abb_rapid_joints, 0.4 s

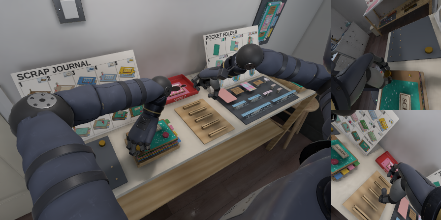R joints 77 63 -66 126 66 -78 46, 488 -215 173, 0 0 -100, 96 26 0, 24, tips 17 20 106, 17 74 108, 7 44 74, -10 40 66, -22 39 60. L joints 97 12 -107 91 108 -110 -162, 441 84 80, 0 0 -100, 51 -86 0, 19, tips 15 -28 124, 24 -62 125, 6 -62 125, -10 -43 56, -22 -42 51. Torso joints 602. Base. Camera 106 206 598, 61 -39 -69, -50 -86 6
T_ROB_R: MoveAbsJ [77.2,63.4,-65.8,125.9,66.5,-77.8,46.1], vmax, fine, tool0;
T_ROB_R: g_MoveTo 23.9;
T_ROB_R: Set_thumb [16.6,19.8,106.5];
T_ROB_R: Set_index [16.6,73.9,107.5];
T_ROB_R: Set_middle [6.6,43.5,73.7];
T_ROB_R: Set_ring [-9.8,40.4,65.9];
T_ROB_R: Set_little [-21.6,38.7,59.7];
T_ROB_L: MoveAbsJ [96.9,11.8,-107.2,90.8,108.1,-109.7,-161.6], vmax, fine, tool0;
T_ROB_L: g_MoveTo 18.8;
T_ROB_L: Set_thumb [15.3,-28.4,124.1];
T_ROB_L: Set_index [23.6,-62.0,125.0];
T_ROB_L: Set_middle [6.5,-62.4,125.0];
T_ROB_L: Set_ring [-10.0,-42.8,55.9];
T_ROB_L: Set_little [-21.7,-41.8,50.9];
Set_torso [602.4];
Set_base [0.0,0.0,0.0];

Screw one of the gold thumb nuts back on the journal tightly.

T_ROB_R: MoveAbsJ [76.9,63.4,-66.0,126.0,66.1,-77.6,46.2], vmax, fine, tool0;
T_ROB_R: g_MoveTo 24.0;
T_ROB_R: Set_index [16.5,73.9,107.5];
T_ROB_R: Set_middle [6.6,43.5,73.8];
T_ROB_R: Set_ring [-9.9,40.5,66.0];
T_ROB_R: Set_little [-20.6,38.6,59.7];
T_ROB_L: MoveAbsJ [97.1,15.9,-109.2,83.7,124.5,-100.9,-136.8], vmax, fine, tool0;
T_ROB_L: g_MoveTo 27.5;
T_ROB_L: Set_thumb [15.8,-23.8,124.2];
T_ROB_L: Set_index [23.8,-66.2,124.8];
T_ROB_L: Set_middle [6.5,-67.6,125.0];
T_ROB_L: Set_ring [-10.5,-42.3,56.2];
T_ROB_L: Set_little [-20.9,-41.0,50.9];
Set_torso [604.5];
